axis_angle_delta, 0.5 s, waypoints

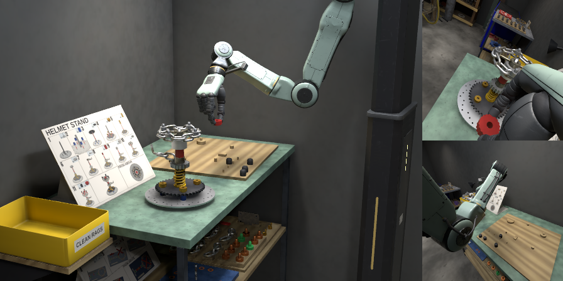R 436 287 235, -17 4 -99, 5 100 3, 17, tips 20 31 149, 20 79 150, 8 54 76, -13 51 68. Camera -607 2163 763, 48 -84 -27, -87 -49 0

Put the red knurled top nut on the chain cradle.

position: 1.6 17.7 6.4; rotation: 0.01 0.01 1.00 23.4; gripper: 0.2; thumb: 0.2 1.6 -0.4; index: 0.2 -1.7 -0.4; middle: 0.0 0.0 0.0; ring: 0.0 -0.1 0.0
